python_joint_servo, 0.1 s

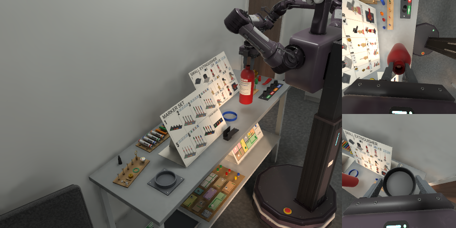R joints 130 60 -119 101 -51 22 -84, 593 -211 373, 45 46 -77, 71 -70 -1, 91. L joints 141 34 -119 126 -67 35 100, 372 117 308, 0 1 -100, -98 -20 0, 31. Torso joints 724. Base. Camera -721 1443 1084, 69 -47 -54, -60 -80 -7
right.servo_j([2.274, 1.042, -2.075, 1.762, -0.883, 0.375, -1.464])
right.gripper.move(0.091)
left.servo_j([2.462, 0.587, -2.073, 2.204, -1.175, 0.602, 1.748])
left.gripper.move(0.031)
torso.move(0.724)
base.move(0.000, 0.000, 0.000)

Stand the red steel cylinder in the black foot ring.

right.servo_j([2.273, 1.043, -2.076, 1.763, -0.881, 0.374, -1.464])
right.gripper.move(0.081)
left.servo_j([2.494, 0.616, -2.064, 2.192, -1.218, 0.644, 1.867])
left.gripper.move(0.000)
